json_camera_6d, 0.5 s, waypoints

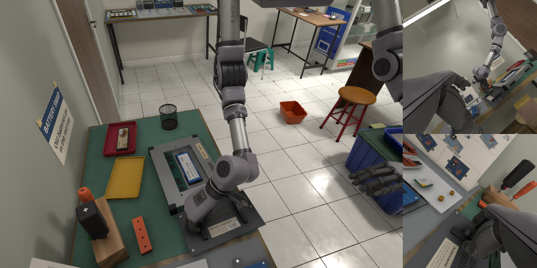R -2 281 683, 4 74 67, -91 30 -28, 8, tips 15 35 124, 21 58 125, 5 58 125, -12 41 58, -27 38 53. L 458 148 629, -68 60 43, 73 45 51, 96, tips 15 12 123, 26 -105 124, 5 -106 125, -16 -106 122, -40 -102 103. Base. Camera 688, 0 -75 -66
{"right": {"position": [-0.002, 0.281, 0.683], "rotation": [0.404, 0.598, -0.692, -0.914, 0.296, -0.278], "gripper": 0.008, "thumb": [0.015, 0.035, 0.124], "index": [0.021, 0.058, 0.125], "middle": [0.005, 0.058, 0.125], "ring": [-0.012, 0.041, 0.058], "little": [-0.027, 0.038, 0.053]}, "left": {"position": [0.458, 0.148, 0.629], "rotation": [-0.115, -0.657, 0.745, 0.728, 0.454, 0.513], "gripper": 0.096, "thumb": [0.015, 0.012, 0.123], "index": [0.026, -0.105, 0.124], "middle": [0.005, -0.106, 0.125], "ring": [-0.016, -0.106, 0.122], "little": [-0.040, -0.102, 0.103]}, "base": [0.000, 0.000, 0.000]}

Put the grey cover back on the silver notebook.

{"right": {"position": [-0.003, 0.240, 0.653], "rotation": [0.454, 0.585, -0.672, -0.890, 0.335, -0.310], "gripper": 0.000, "thumb": [0.019, 0.065, 0.111], "index": [0.020, 0.045, 0.119], "middle": [0.005, 0.044, 0.118], "ring": [-0.012, 0.042, 0.056], "little": [-0.027, 0.040, 0.051]}, "left": {"position": [0.458, 0.148, 0.629], "rotation": [-0.116, -0.657, 0.745, 0.728, 0.454, 0.513], "gripper": 0.096, "thumb": [0.015, 0.012, 0.123], "index": [0.026, -0.105, 0.124], "middle": [0.005, -0.106, 0.125], "ring": [-0.016, -0.106, 0.122], "little": [-0.040, -0.102, 0.103]}, "base": [0.000, 0.000, 0.000]}
